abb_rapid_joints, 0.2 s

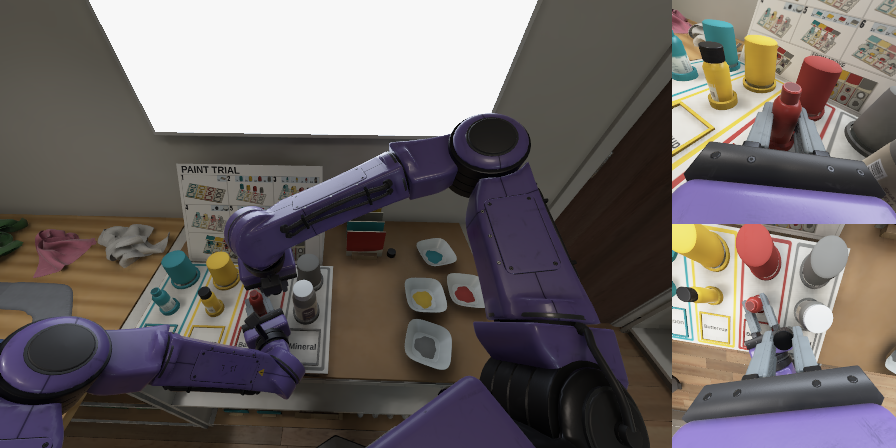R joints 118 29 65 115 -59 -85 -64, 452 -67 193, 20 -4 -98, -18 -98 0, 26. L joints 91 -5 42 100 -130 -113 -4, 517 -19 63, 97 0 -23, 0 -100 0, 32. Torso joints 765. Base. Camera 122 -39 683, 63 -33 -70, -47 -88 0
T_ROB_R: MoveAbsJ [118.3,29.3,65.0,114.8,-59.0,-84.6,-64.4], vmax, fine, tool0;
T_ROB_R: g_MoveTo 26.1;
T_ROB_L: MoveAbsJ [90.6,-4.8,42.2,99.6,-130.1,-112.6,-3.6], vmax, fine, tool0;
T_ROB_L: g_MoveTo 31.6;
Set_torso [764.5];
Set_base [0.0,0.0,0.0];

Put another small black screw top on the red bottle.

T_ROB_R: MoveAbsJ [112.9,28.7,68.3,110.5,-61.9,-84.3,-78.6], vmax, fine, tool0;
T_ROB_R: g_MoveTo 16.2;
T_ROB_L: MoveAbsJ [90.5,-4.8,42.2,99.6,-130.1,-112.6,-3.5], vmax, fine, tool0;
T_ROB_L: g_MoveTo 23.8;
